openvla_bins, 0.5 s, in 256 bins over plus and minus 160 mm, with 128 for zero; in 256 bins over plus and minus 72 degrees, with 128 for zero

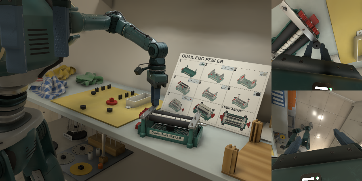R -125 -48 359, -4 96 28, -16 27 -95, 110. L 79 44 1093, -4 96 28, -26 -28 92, 26. Base. Camera 1304, 4 -96 -28

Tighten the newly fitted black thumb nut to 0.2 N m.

128 128 128 128 128 128 255 128 128 128 126 209 153 0 128 128 128
